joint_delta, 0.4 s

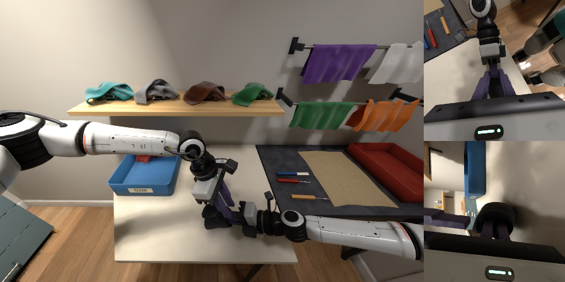R joints 54 51 -100 111 156 0 167, 400 -6 42, 30 85 -43, -15 -40 -90, 8. L joints 93 21 -104 101 -75 55 -36, 381 -54 127, -14 -40 -91, -94 34 0, 28. Torso joints 394. Base. Head 0 38. Camera 156 0 576, 79 0 -61, 0 -100 0

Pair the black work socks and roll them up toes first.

R502500499501500501500501 L478457471472479467518500
